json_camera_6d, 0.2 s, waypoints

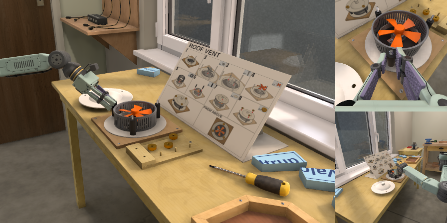R -216 -36 1298, 76 65 6, -25 39 -89, 19. Base. Camera 568, 1 -92 -40
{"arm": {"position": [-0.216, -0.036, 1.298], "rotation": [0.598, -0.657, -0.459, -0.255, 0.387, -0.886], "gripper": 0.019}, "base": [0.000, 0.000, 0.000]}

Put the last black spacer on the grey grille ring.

{"arm": {"position": [-0.216, -0.031, 1.300], "rotation": [0.606, -0.655, -0.451, -0.243, 0.387, -0.889], "gripper": 0.008}, "base": [0.000, 0.000, 0.000]}
